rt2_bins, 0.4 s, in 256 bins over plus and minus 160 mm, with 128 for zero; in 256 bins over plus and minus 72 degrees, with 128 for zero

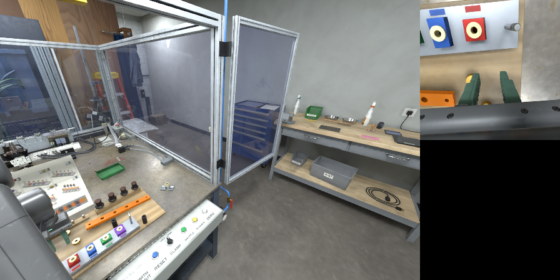R 587 37 76, 0 0 -100, 0 100 0, 32. Base. Camera -106 -68 707, 61 -67 -42, -74 -67 0

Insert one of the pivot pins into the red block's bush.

0 196 145 128 128 128 128 198 128 128 128
